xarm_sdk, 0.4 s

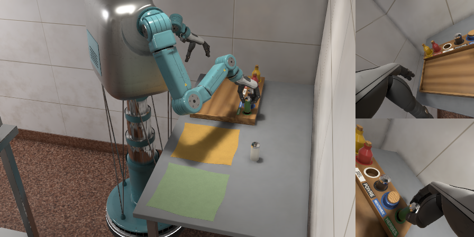R 425 -289 101, 0 0 -100, 90 -43 0, 21, tips 15 29 124, 21 65 125, 3 64 125. L 360 80 167, 1 0 -100, -100 0 -1, 96, tips 15 12 123, 21 -106 124, 4 -106 125. Base. Camera -513 -1673 1147, 32 76 -57, 91 -42 -3
right.set_servo_cartesian([424.5, -288.6, 100.5, 179.8, 0.1, 64.4])
right.set_gripper_position(182)
right.move_thumb(14.6, 28.6, 124.0)
right.move_index(21.1, 64.6, 125.3)
right.move_middle(3.3, 63.6, 125.2)
left.set_servo_cartesian([360.0, 80.4, 166.9, -179.3, 0.1, -90.0])
left.set_gripper_position(850)
left.move_thumb(15.2, 12.0, 123.1)
left.move_index(21.2, -105.7, 124.2)
left.move_middle(4.1, -106.2, 125.3)
base.move(0.0, 0.0, 0.0)

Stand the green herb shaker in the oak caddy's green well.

right.set_servo_cartesian([425.1, -288.4, 91.2, 179.8, 0.1, 64.4])
right.set_gripper_position(50)
right.move_thumb(16.5, 53.5, 115.0)
right.move_index(20.1, 46.9, 119.3)
right.move_middle(4.1, 54.2, 121.4)
base.move(0.1, 0.2, 0.0)
